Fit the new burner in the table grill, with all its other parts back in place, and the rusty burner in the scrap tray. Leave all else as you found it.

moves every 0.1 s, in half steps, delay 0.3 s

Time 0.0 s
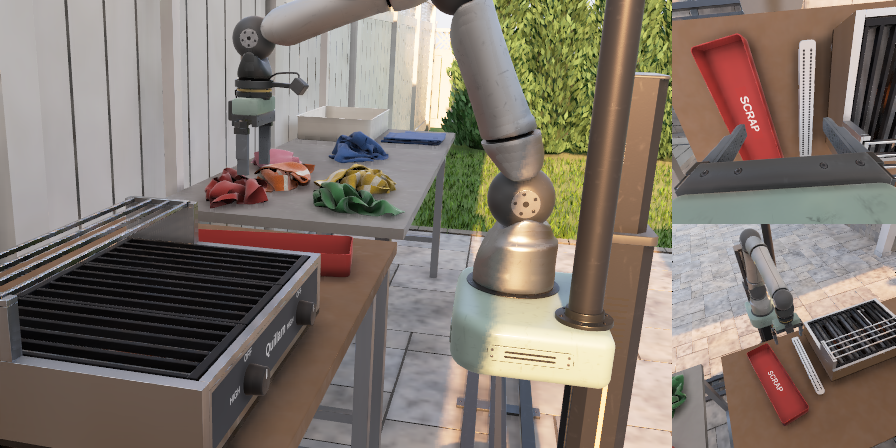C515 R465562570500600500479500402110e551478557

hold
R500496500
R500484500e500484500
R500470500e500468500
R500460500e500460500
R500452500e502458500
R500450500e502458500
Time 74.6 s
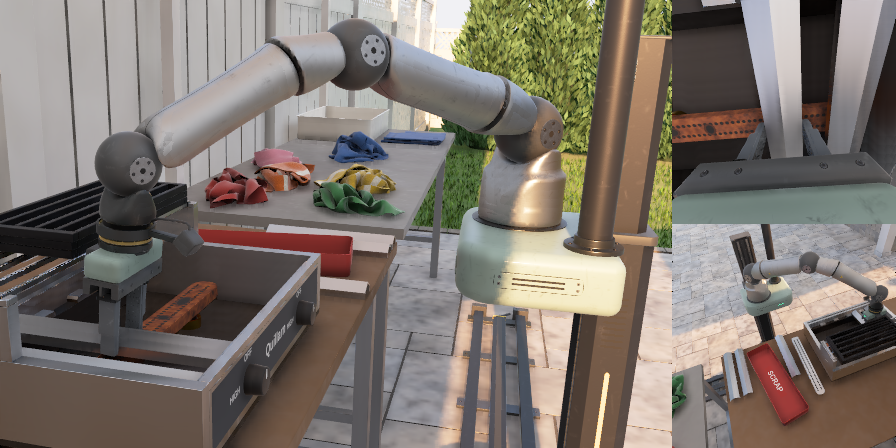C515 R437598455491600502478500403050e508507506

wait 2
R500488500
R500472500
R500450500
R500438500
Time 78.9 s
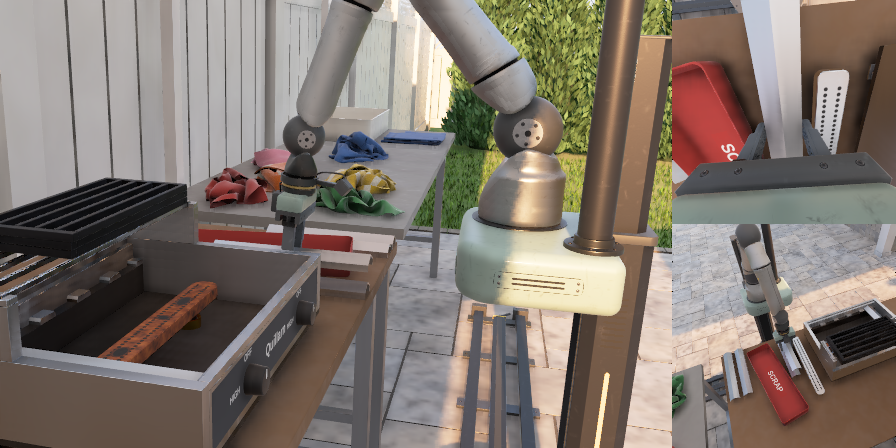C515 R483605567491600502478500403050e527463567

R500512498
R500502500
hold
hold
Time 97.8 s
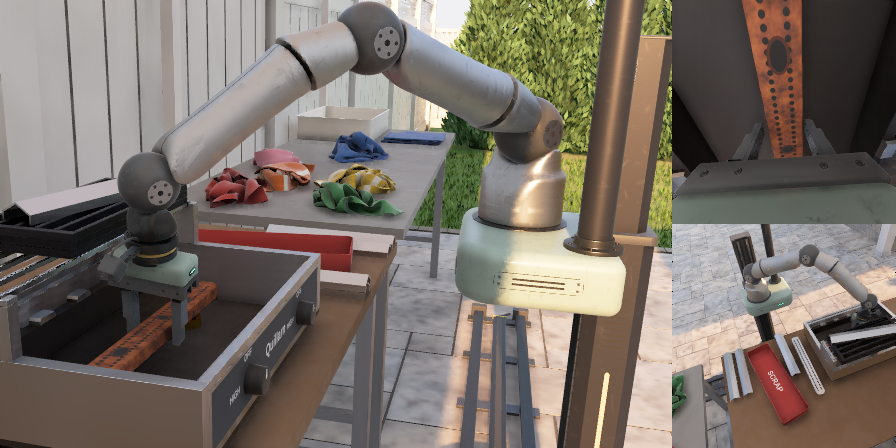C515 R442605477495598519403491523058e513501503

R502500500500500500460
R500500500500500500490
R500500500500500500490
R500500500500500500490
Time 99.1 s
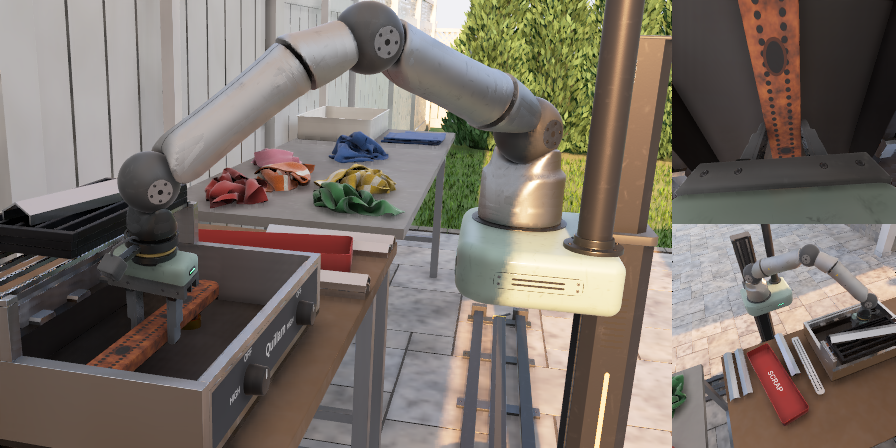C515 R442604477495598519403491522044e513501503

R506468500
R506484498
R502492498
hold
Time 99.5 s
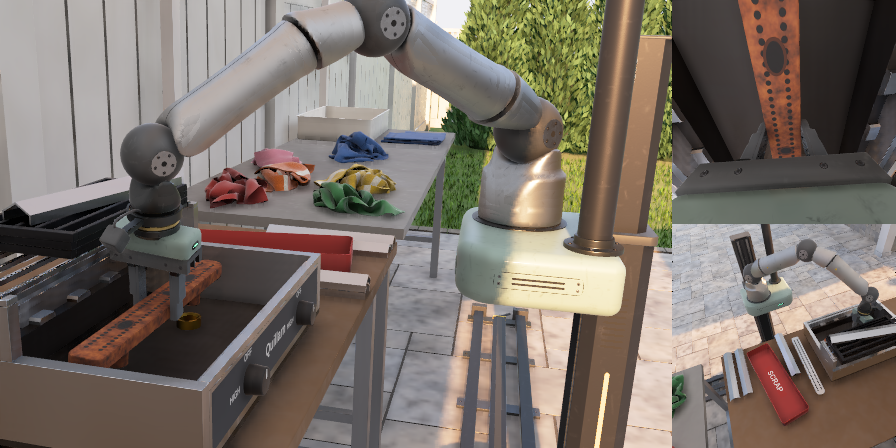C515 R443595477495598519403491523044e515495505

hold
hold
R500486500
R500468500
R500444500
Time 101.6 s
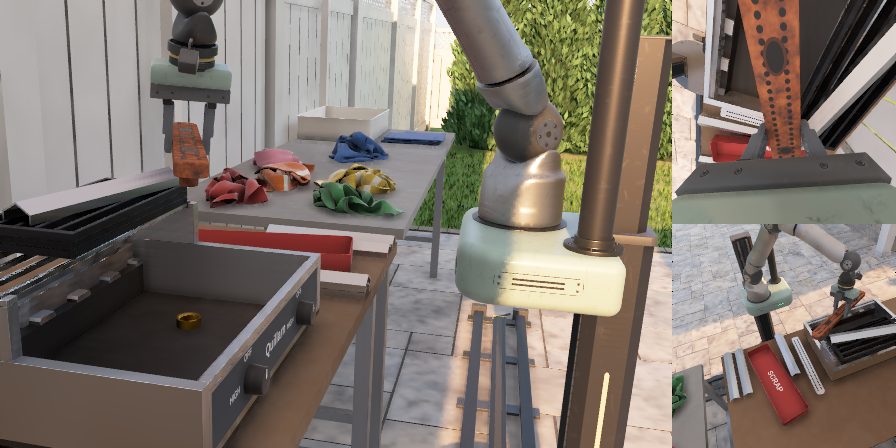C515 R447545512489598516404493474044e535459532

R513532589502466498500
R511534589502466498500
R511536589502466498500
R511538589502466498500
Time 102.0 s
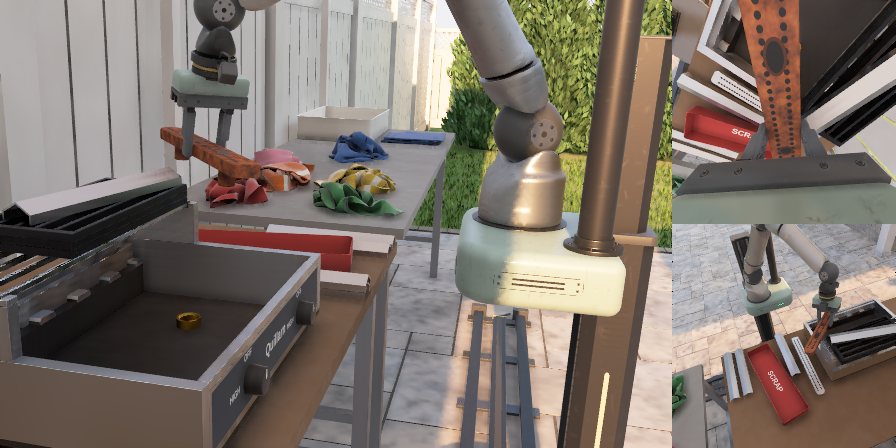C515 R450550532485598513415494448044e539455542

R511540589502466498500
R513542589502466500500e492506555
R513542589500466500500
R511544589500466498500
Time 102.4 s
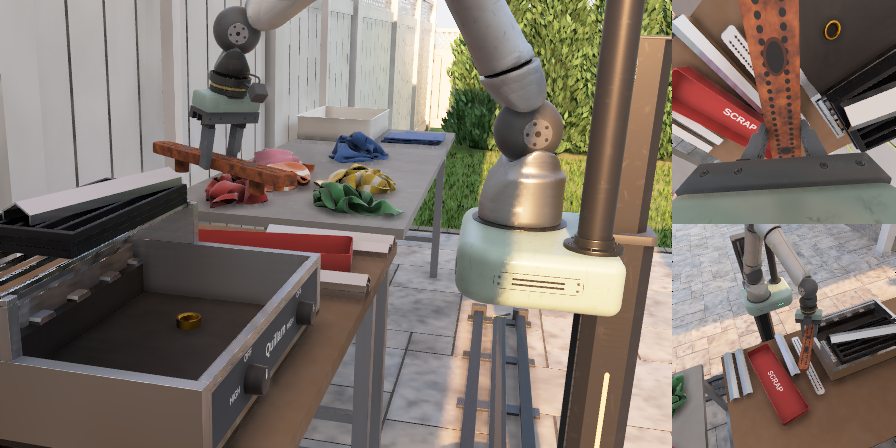C515 R452559553483598510432496427044e539454552

R510546587502466498500
R510548587502466498500
R512550587502466500500
R512556583502468500500
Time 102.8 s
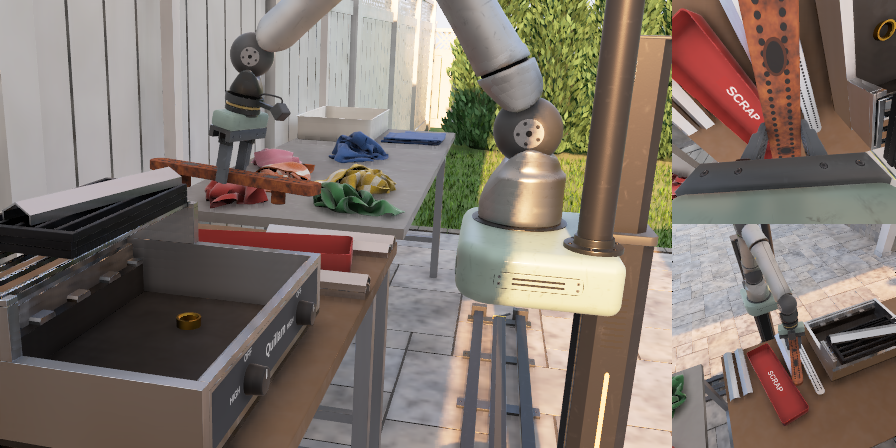C515 R454569573482598506454497411044e537456564

R512558575502472498500
R507558564500476498500
R505556548500482500500
R504544528500490500500
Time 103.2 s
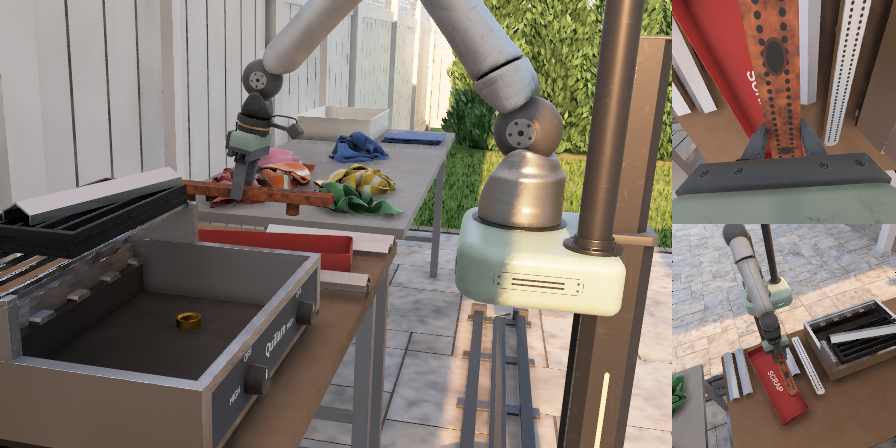C515 R457581592482598502479498402044e533462579

R503530512502496500500
R502516504502498500500
hold
R500498500
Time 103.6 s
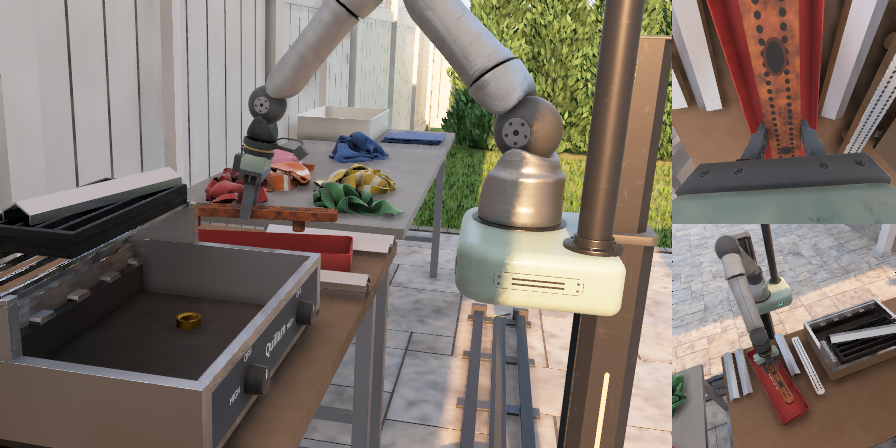C515 R458593603482598499493498400044e529470590

R500498500
hold
hold
R500510500
R500526500
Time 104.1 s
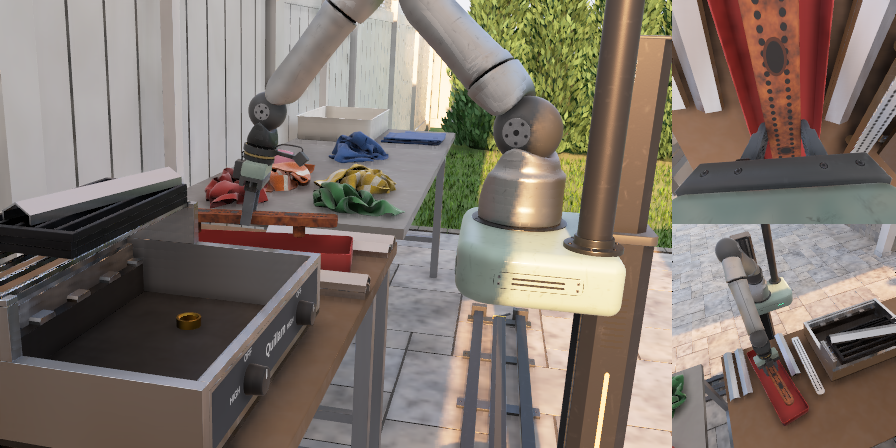C515 R458596604483598500494499400044e528471590

R500544500
R502554500
R502550500
R502534500
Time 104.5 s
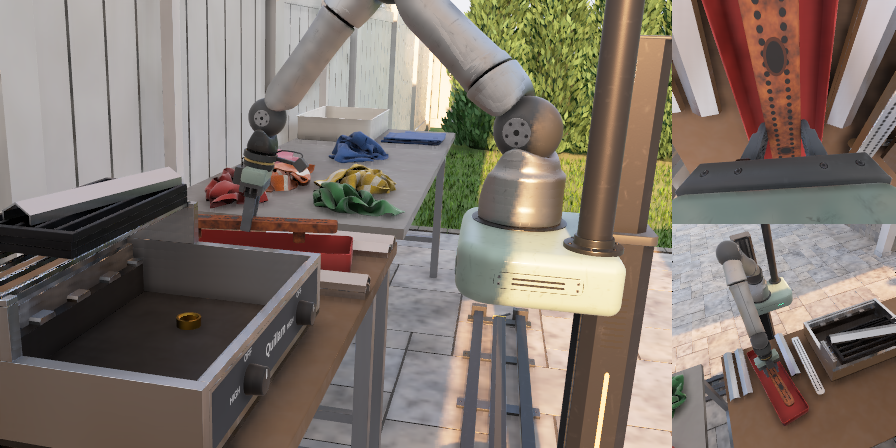C515 R458600604483598500494499400044e526473591

R500516500
R500504500
hold
hold
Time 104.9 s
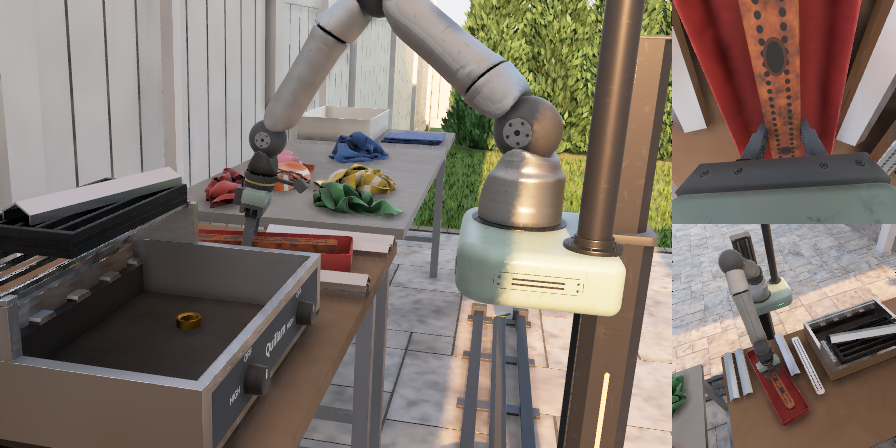C515 R458610604483598500494499400044e521479593

R500500500500500502514
hold
hold
hold
hold
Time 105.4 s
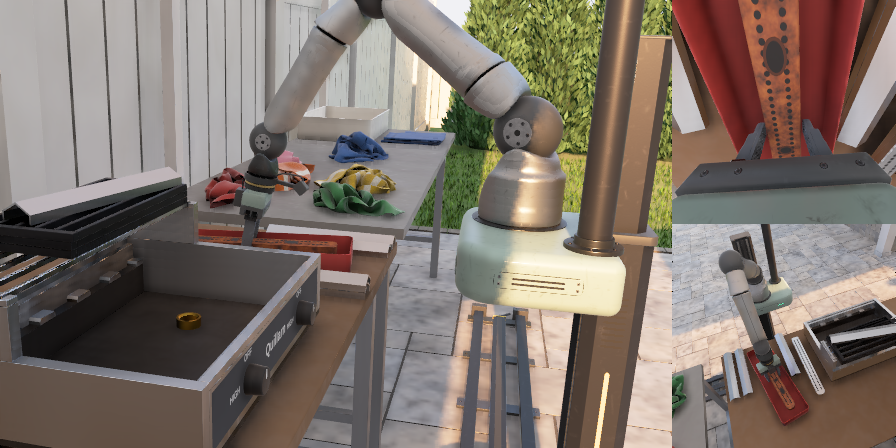C515 R458611604482598500494499400058e521479593

hold
R500486500
R500470500
R500452496
R497442488500502498500
R489440463500506498500
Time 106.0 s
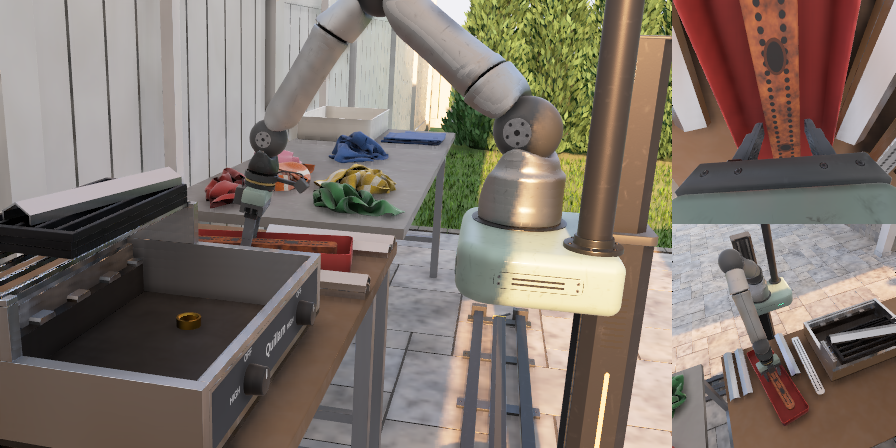C515 R458608604482598500494499400058e521479593

R481448433500508500500
R476460414500510500500
R473470404500510500500
R473478400500512500500
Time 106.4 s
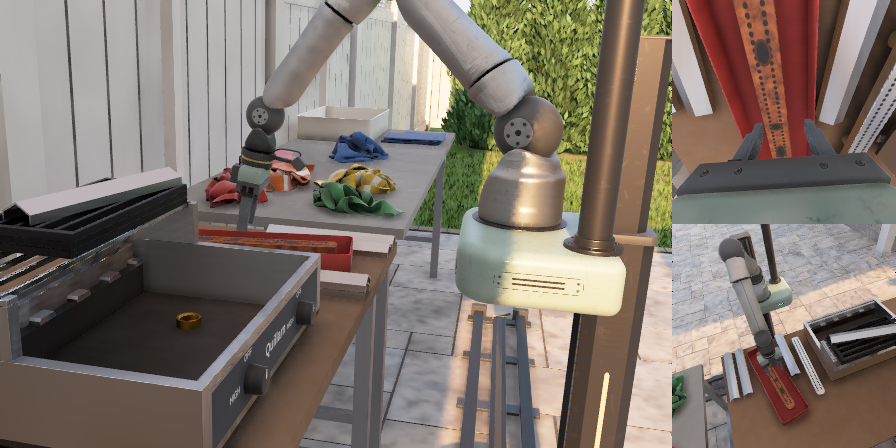C515 R457596598482598500491499400058e526471588

R473480400502512500500
R473484408502510500500
R476486420500508500500
R484490439500508500500
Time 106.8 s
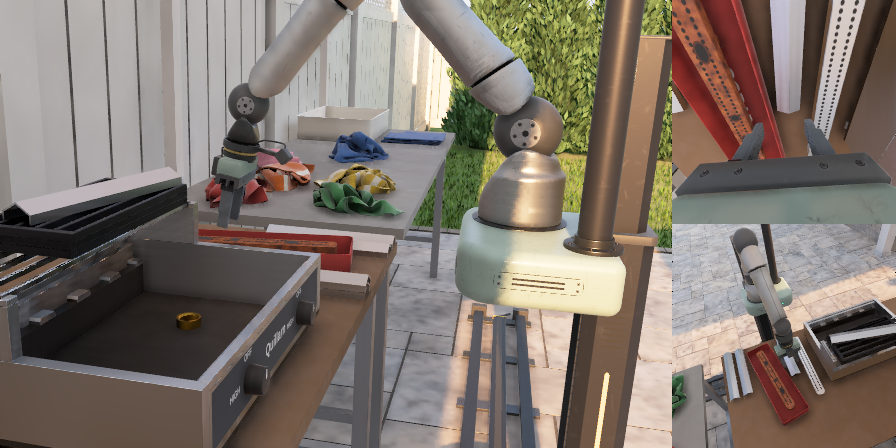C515 R451589576482598502483499402058e524467572

R489492457
R492496477500502500500
R497498492
R500500498
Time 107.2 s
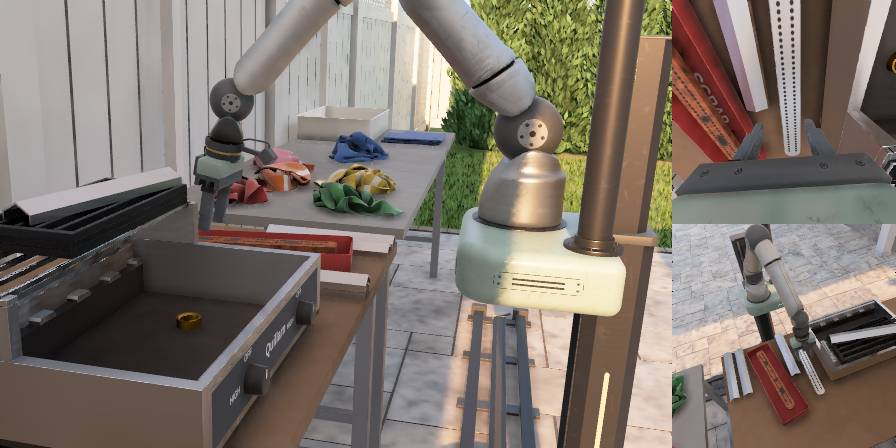C515 R446587560483598504476500403058e522466560

hold
hold
R502510500
R506520498
R512538497
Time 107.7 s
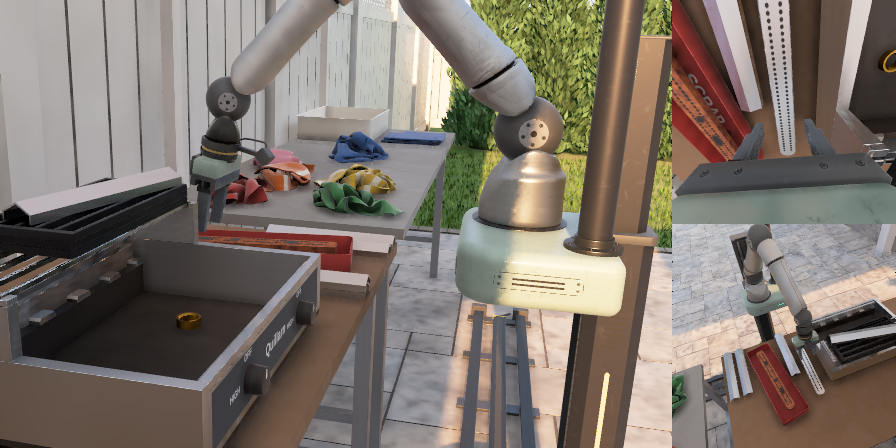C515 R446586557483598504476500403058e522466557

R516552497
R516562495
R516566495
R512558495
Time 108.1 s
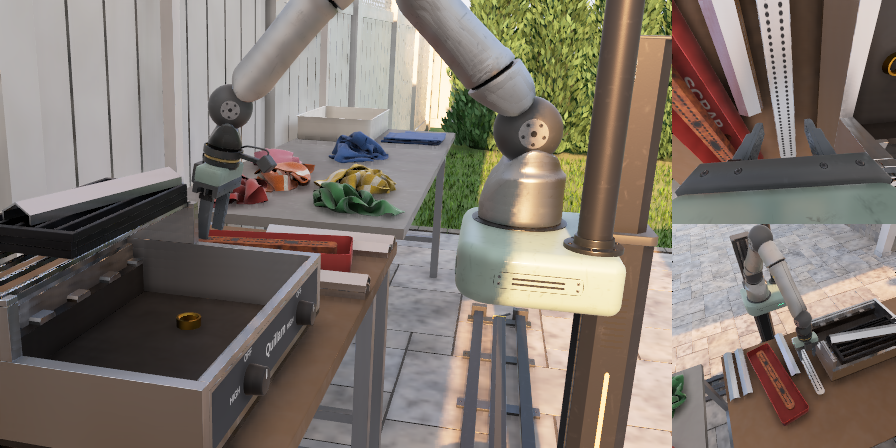C515 R447591557483598504476500403058e520468557

R506546498
R502536500
R500528500
R500518500
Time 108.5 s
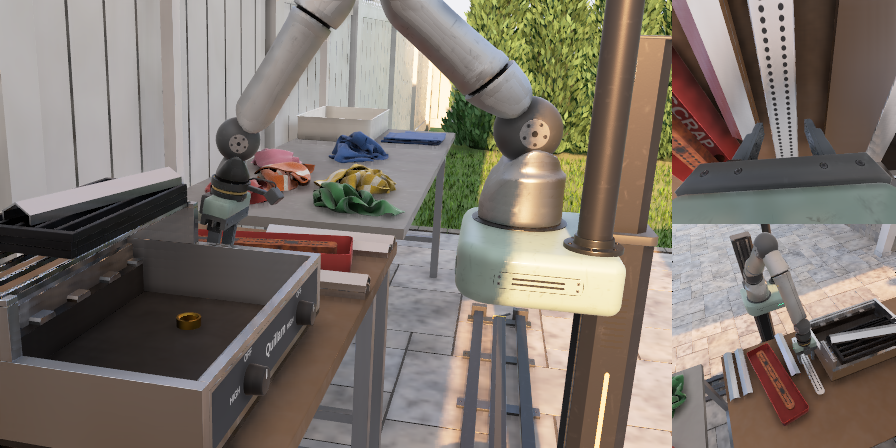C515 R450605556483598504476500403058e514474555

R500508500
hold
hold
R500500500500500498460
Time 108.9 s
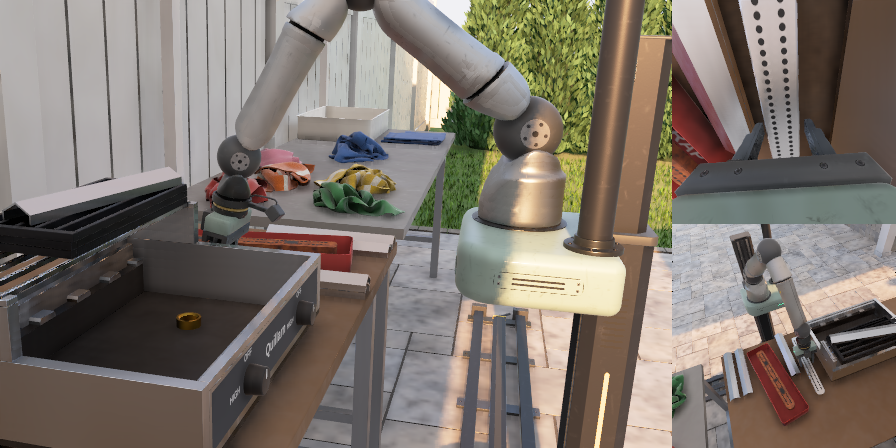C515 R450611556483598504476500403058e511478555

R500500500500500498460
R500500500500500500460
R500500500500500500490
R500500500500500500490
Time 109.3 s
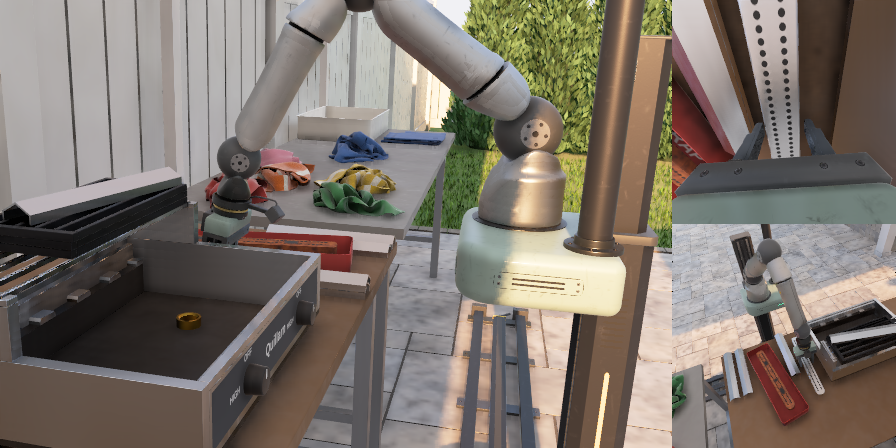C515 R451611556483598504476500403044e511478555

R500500500500500500490
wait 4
R500492500
R500482500
R500468500
R500460500
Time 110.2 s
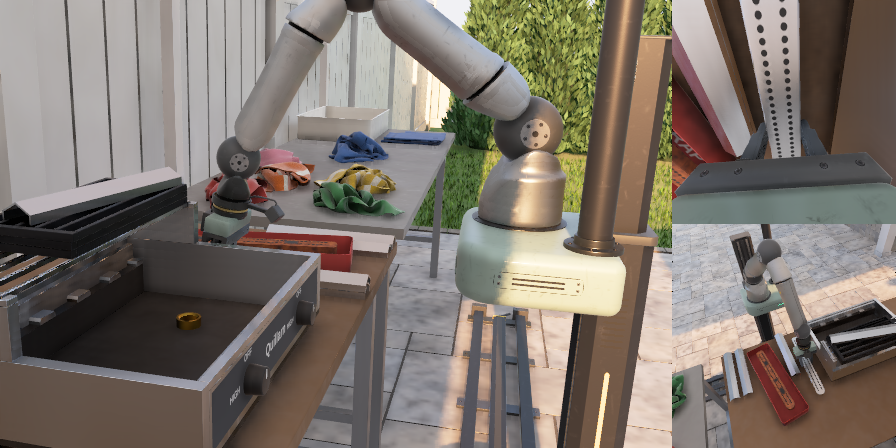C515 R451611556483599504476500403044e511478555

R500462500
R500472500
R500484500
R500492500e503496508
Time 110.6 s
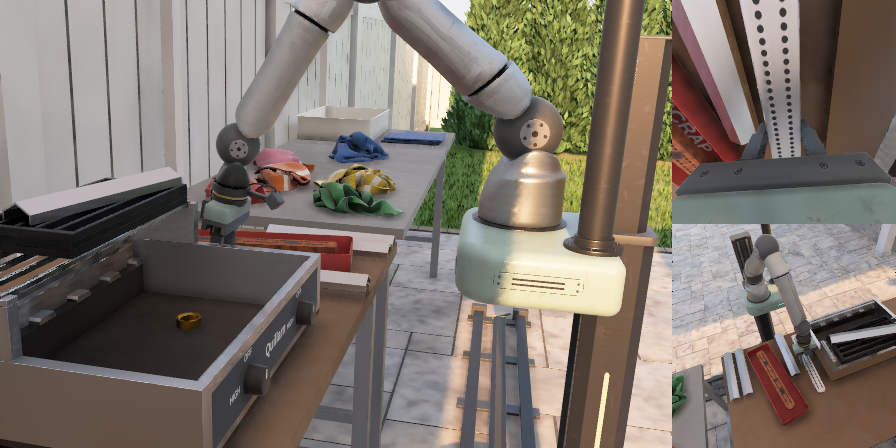C515 R451605556483599504476500403044e514475555

hold
hold
hold
R500486498
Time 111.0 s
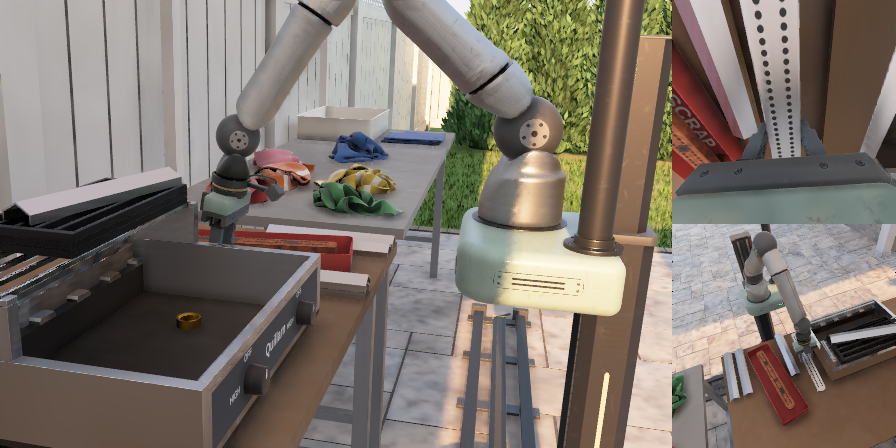C515 R451602556484599504476500403044e516472556

R500470498
R500444498
R500422496500502502500
R499406492500506502500
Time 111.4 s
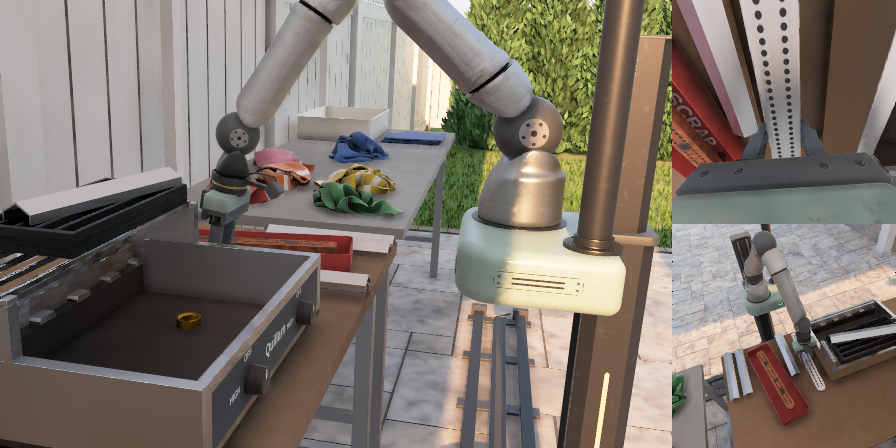C515 R450600556483599504476500403044e516472557

R499398488500508500500
R499396480500510500500
R498400474500514500500
R495402464500520502500
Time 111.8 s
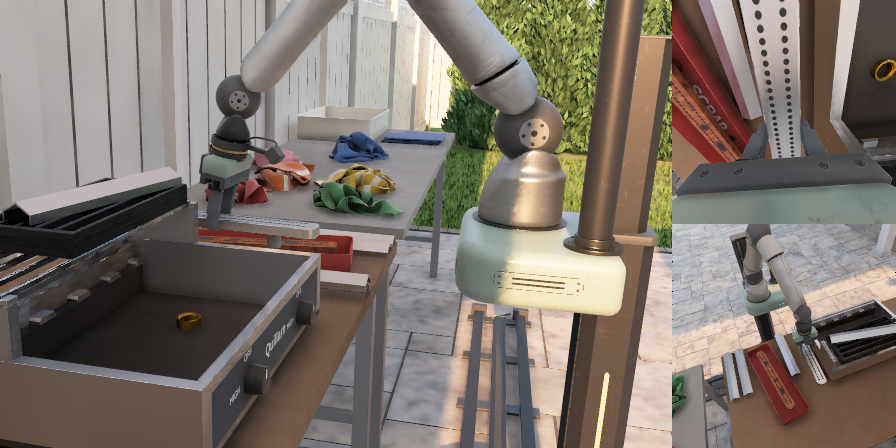C515 R450582555483598505473500404044e525464556

R495408456498524502500
R494416446498528502500
R494428440498534502500
R493446438500534502500
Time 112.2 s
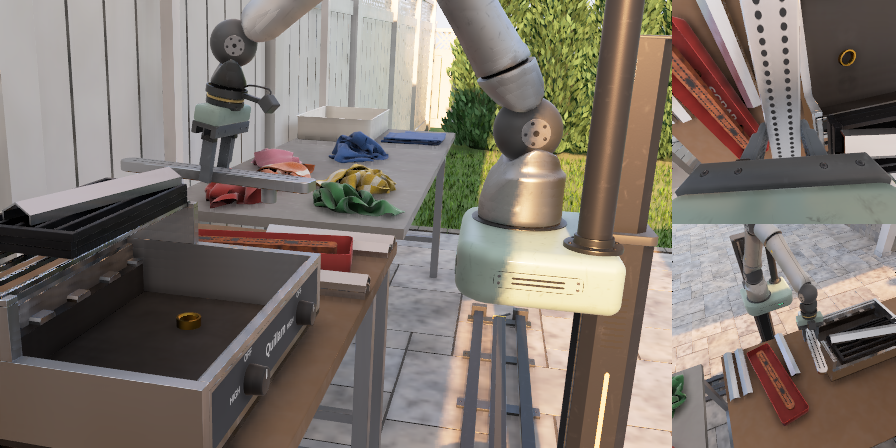C515 R450560548483598506460499408044e536456552

R493456436500534502500
R493468436498534502500
R493478436498534502500
R493484436498534502500
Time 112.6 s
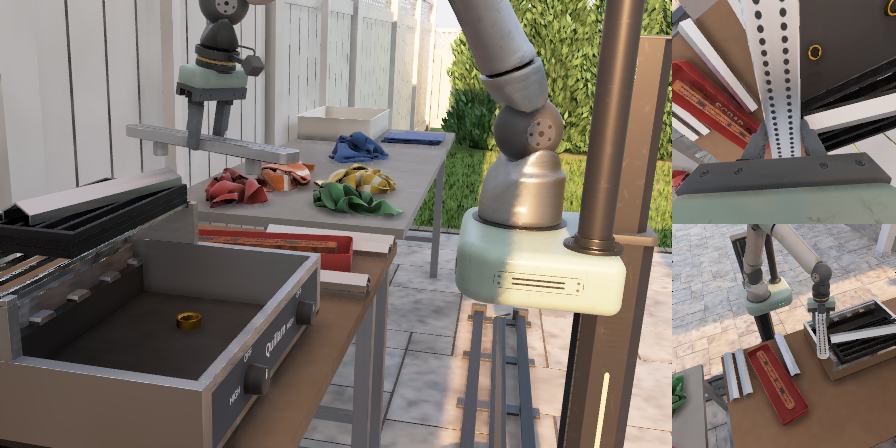C515 R449546535484598510438498422044e540453546

R493490436498534504500
R495494436500534504500
R495500436500534502500
R493504436498534502500
